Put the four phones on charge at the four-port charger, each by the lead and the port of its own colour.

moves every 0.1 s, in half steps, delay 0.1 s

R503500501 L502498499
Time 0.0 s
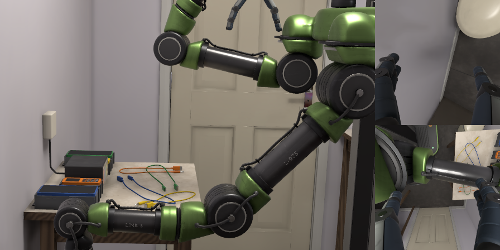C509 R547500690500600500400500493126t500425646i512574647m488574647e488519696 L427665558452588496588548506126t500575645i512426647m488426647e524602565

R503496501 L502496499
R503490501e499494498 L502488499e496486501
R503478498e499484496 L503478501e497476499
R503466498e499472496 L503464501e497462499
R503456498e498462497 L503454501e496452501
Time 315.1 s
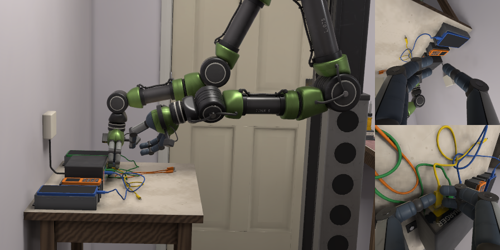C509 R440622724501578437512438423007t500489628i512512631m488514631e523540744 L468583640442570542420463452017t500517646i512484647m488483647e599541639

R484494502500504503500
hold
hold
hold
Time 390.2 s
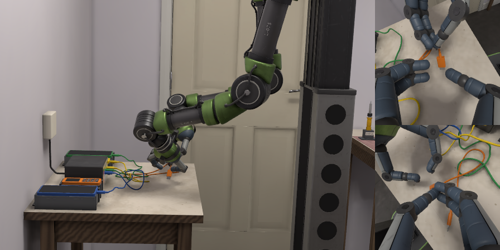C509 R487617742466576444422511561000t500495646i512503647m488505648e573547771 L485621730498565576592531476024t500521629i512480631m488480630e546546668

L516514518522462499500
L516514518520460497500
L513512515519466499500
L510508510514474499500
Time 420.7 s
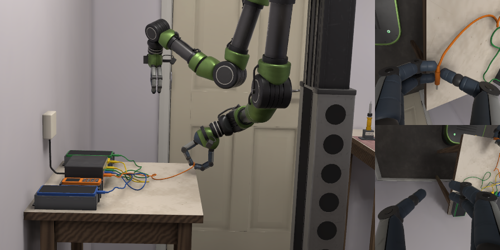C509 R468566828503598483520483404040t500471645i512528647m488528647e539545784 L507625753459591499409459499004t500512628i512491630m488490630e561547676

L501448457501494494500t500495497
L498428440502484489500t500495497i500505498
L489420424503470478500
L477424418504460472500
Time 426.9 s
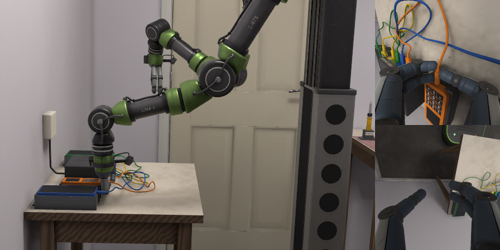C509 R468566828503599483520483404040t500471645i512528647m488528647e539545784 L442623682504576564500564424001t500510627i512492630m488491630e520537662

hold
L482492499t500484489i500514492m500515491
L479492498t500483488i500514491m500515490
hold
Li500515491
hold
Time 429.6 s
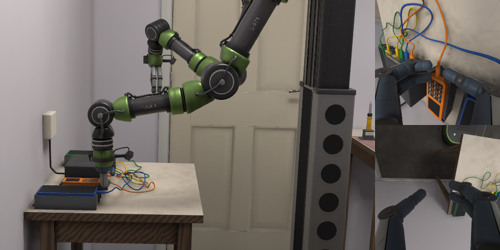C509 R468566828503599483520483404040t500471645i512528647m488528647e539545784 L442617678504577564500564423016t500517630i512483630m488483631e523539660

hold
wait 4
L501498502
hold
hold
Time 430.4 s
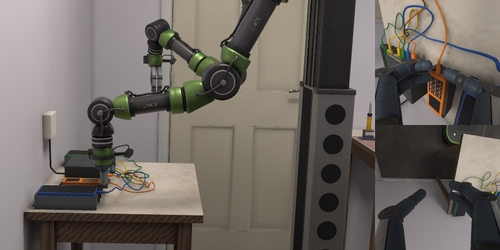C509 R468566828503599483520483404040t500471645i512528647m488528647e539545784 L442616677504576564500564423016t500517630i512483630m488483631e523539660

hold
L503476498t500504500i500496500m500496500
L505450494498498501500t500512500i500489500m500489500
L514414475494498502500m500489500
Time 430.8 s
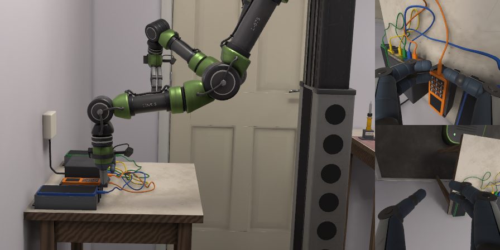C509 R468566828503599483520483404040t500471645i512528647m488528647e539545784 L442614677504576564500564423020t500519630i512482630m488482631e523539660

L524390455487496502500
L539384427484496502500
L546390410482494503500
L550400399484494502500
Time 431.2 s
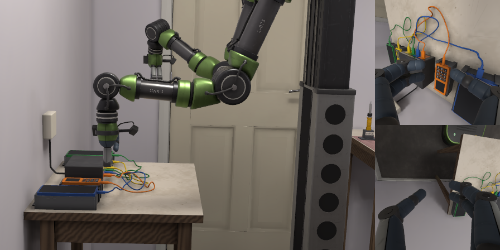C509 R468566828503598483520483404040t500471645i512528647m488528647e539545784 L446597669501581558501558419039t500529630i512473630m488472631e530542660

L550410402484494502500
L541430421487496499500
L529452444490498500500
L516474468
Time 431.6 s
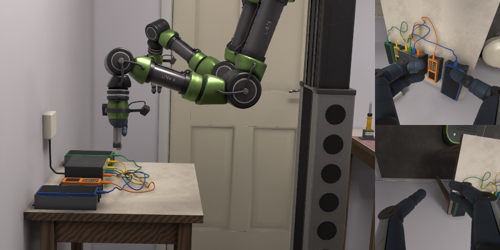C509 R468566828503599483520483404040t500471645i512528647m488528647e539545784 L453583653498586551503551414040t500529630i512473630m488472631e536544657

hold
hold
hold
hold
L496516501498500501500t500495500i500505500m500505500
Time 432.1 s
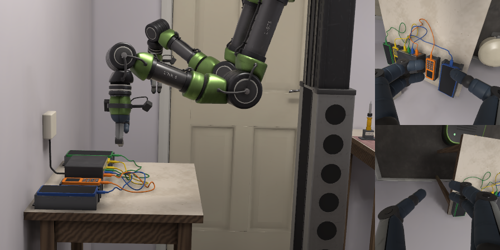C509 R468566828503599483520483404040t500471645i512528647m488528647e539545784 L454581651498587550503550413040t500529630i512473630m488472631e537544657

L487536502496500501500
L471570504490500500500t500495500i500505500m500505500
L459598505486500501500t500495500i500505500m500505500
L452616505481500501500t500495500i500505500m500505500
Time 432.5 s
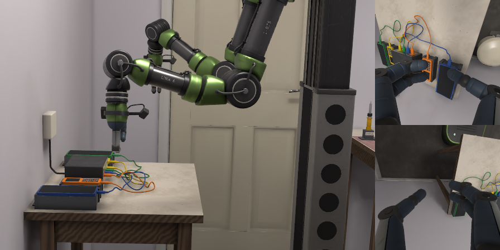C509 R468566828503599483520483404040t500471645i512528647m488528647e539545784 L451588651499588547503547412030t500524630i512477630m488477631e536544657

L453620507482502503500t500497498i500502499m500502499
L461608508482502503500t500490495i500507497m500507497
L471588511485500503500t500497498i500502499m500502499
L484562512t500494497i500505498m500505498
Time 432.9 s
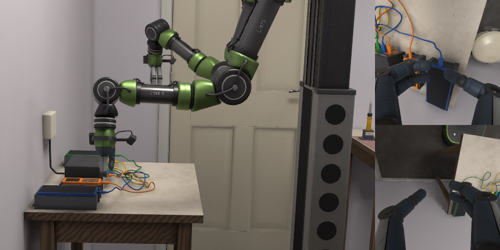C509 R468566828503599483520483404040t500471645i512528647m488528647e539545784 L443608652499593538502538407016t500516627i512483629m488483629e530542658

L494540509t500504503i500498502m500499502
L501520504497500502500
L501508502498500501500
hold
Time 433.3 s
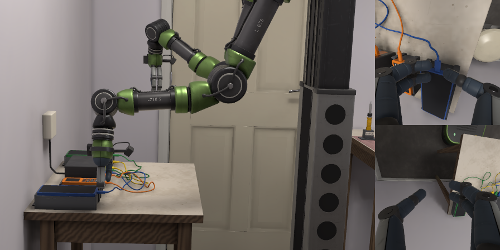C509 R468566828503599483520483404040t500471645i512528647m488528647e539545784 L442615654498594535502535406018t500518629i512483630m488483630e528541659

hold
hold
L503504500
L502512503503500500500
L505522506504502502500
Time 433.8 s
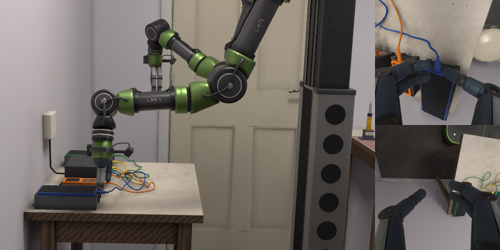C509 R468566828503599483520483404040t500471645i512528647m488528647e539545784 L442616654498594534502534406020t500519629i512482631m488483631e527541659

L504528509505502504500
L505530511504502502500
L504526509
L503520508
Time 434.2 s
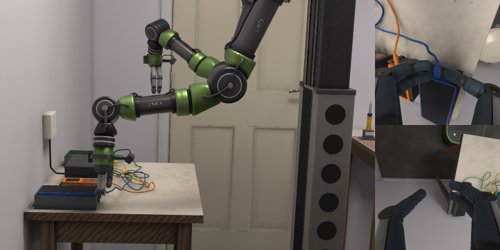C509 R468566828503599483520483404040t500471645i512528647m488528647e539545784 L442621655497593537501537407020t500519629i512482631m488483631e527541659

L501514504
hold
L501502502
L503500500
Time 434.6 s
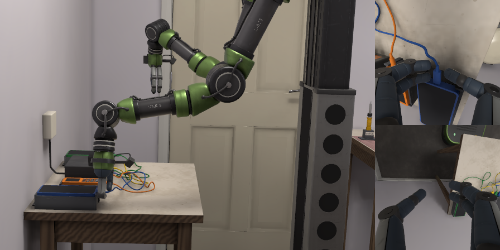C509 R468566828503599483520483404040t500471645i512528647m488528647e539545784 L442623656497593537500537407020t500519629i512482631m488483631e526540659

Lt500496500i500504500m500504500
Lt500495500i500505500m500505500
Lt500495500i500505500m500505500
Lt500495500i500505500m500505500
Lt500499500i500501500m500501500
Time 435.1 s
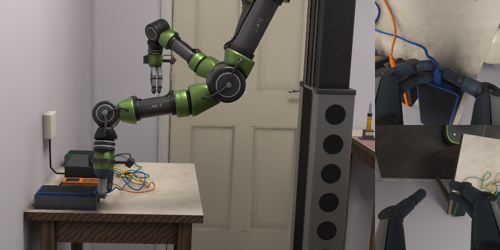C509 R468566828503599483520483404040t500471645i512528647m488528647e539545784 L442623656497593537500537407012t500515630i512486631m488486631e527540659

Lt500497498i500502499m500503498
Lt500492495i500505497m500507496
Lt500489493i500507496m500509495
Lt500490494i500506497
L499498498500506500500t500491495
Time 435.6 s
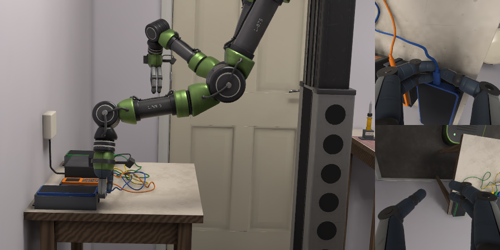C509 R468566828503599483520483404040t500471645i512528647m488528647e539545784 L442623656497593537500537407006t500512628i512490629m488488631e527540659

L495496496500512500500
L492496496500512500500
L490496497m500508496
hold
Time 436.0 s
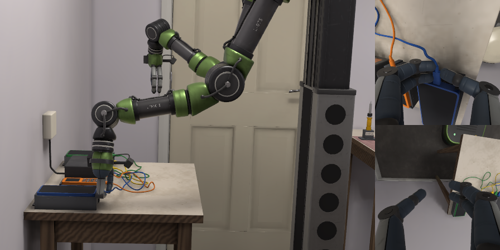C509 R468566828503599483520483404040t500471645i512528647m488528647e539545784 L442623656500593537496537407006t500512628i512490629m488488630e526540659

L492496499
hold
hold
L494496499
L497496500
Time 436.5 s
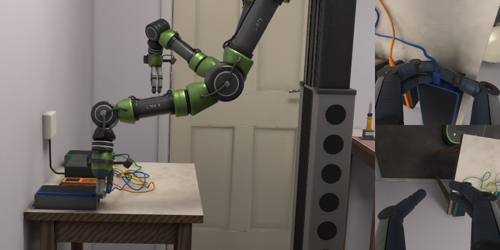C509 R468566828503599483520483404040t500471645i512528647m488528647e539545784 L442623656500593537495537407006t500512628i512490629m488488630e525540659

L500496500
L502498499
Lt500496497i500502498m500505497
Lt500502500i500497500m500499499
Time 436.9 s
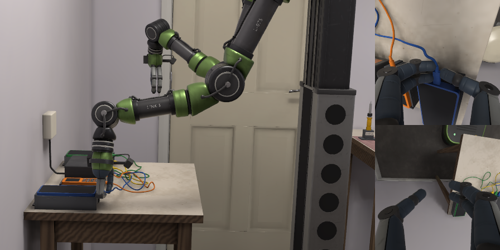C509 R468566828503599483520483404040t500471645i512528647m488528647e539545784 L442623656499593537495537407006t500512628i512490629m488488630e526540659

Lt500507501i500493501m500495500
Lt500507501i500493501m500494500
L503498500t500506501
Lt500502500m500498500
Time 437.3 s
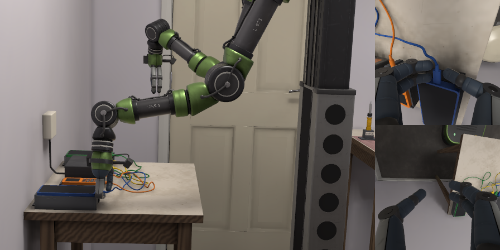C509 R468566828503599483520483404040t500471645i512528647m488528647e539545784 L442623656499593537495537407018t500518629i512483630m488483630e526540659

hold
hold
L503494498
L504488495
L504482492
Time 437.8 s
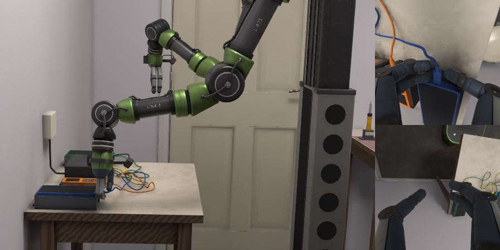C509 R468566828503599483520483404040t500471645i512528647m488528647e539545784 L442623656499593537495537407020t500519629i512482630m488482630e526540659

L506478491
L503476490
L505472489t500505500i500495500m500495500
L507456485503498498500t500510500i500490500m500490500
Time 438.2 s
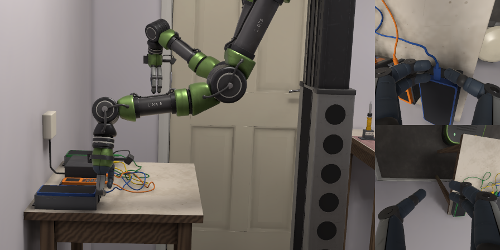C509 R468566828503599483520483404040t500471645i512528647m488528647e539545784 L442620655499593537495537407020t500519629i512482630m488482630e527541659

L515436479506496498500
L525412477510494497500
L537398476512492499500m500498500
L542394479513492498500
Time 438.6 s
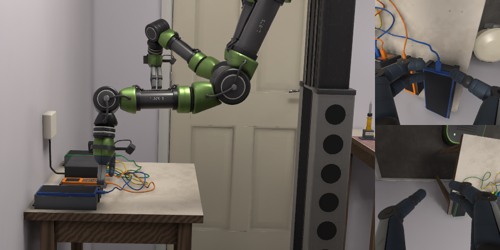C509 R468566828503599483520483404040t500471645i512528647m488528647e539545784 L444610652499592540497540408039t500529629i512473631m488473630e530542658

L543404481510494497500
L532426486510496497500
L523452491
L511474495503498498500
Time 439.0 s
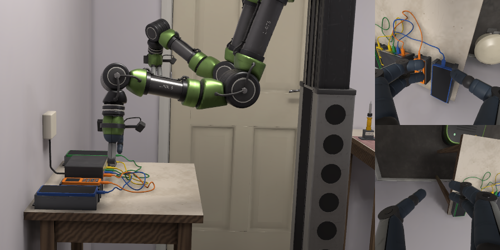C509 R468566828503599483520483404040t500471645i512528647m488528647e539545784 L451594649498589545501545411040t500529629i512472631m488472630e536544657

hold
hold
hold
L503498500
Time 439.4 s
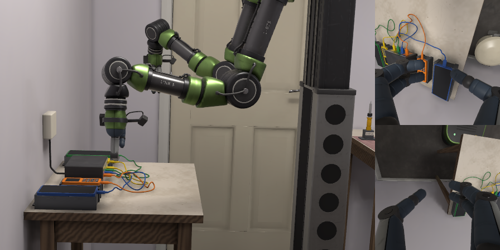C509 R468566828503599483520483404040t500471645i512528647m488528647e539545784 L452591648499589547503547412040t500529629i512472631m488472630e536544657

hold
hold
hold
hold
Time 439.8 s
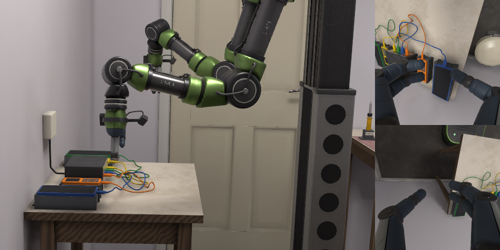C509 R468566828503599483520483404040t500471645i512528647m488528647e539545784 L452591648499589547503547412040t500529629i512472631m488472630e536544657

hold
hold
hold
hold
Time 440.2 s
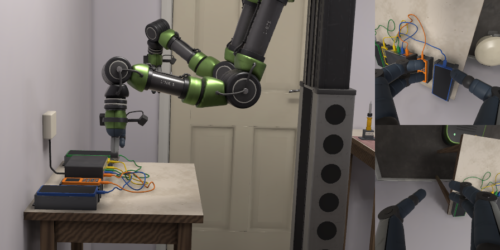C509 R468566828503599483520483404040t500471645i512528647m488528647e539545784 L452591648499589547503547412040t500529629i512472631m488472630e536544657

done
